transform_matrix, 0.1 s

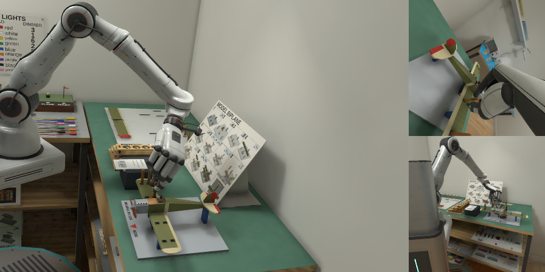R 274 -477 114, -43 14 -89, -50 -86 10, 5, tips 22 48 177, 22 85 178, 9 63 103, -14 58 93, -31 56 82. Base. Camera -599 -1291 793, 74 56 -38, 64 -75 16
matrix: 0.755 -0.496 -0.430 0.274 -0.487 -0.862 0.139 -0.477 -0.439 0.105 -0.892 0.114; gripper: 0.005; thumb: 0.022 0.048 0.177; index: 0.022 0.085 0.178; middle: 0.009 0.063 0.103; ring: -0.014 0.058 0.093; little: -0.031 0.056 0.082
base: 0.000 0.000 0.000

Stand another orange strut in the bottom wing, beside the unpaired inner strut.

matrix: 0.755 -0.496 -0.430 0.275 -0.487 -0.862 0.139 -0.478 -0.439 0.105 -0.892 0.123; thumb: 0.021 0.047 0.177; middle: 0.009 0.062 0.105; ring: -0.014 0.057 0.094; little: -0.030 0.056 0.084
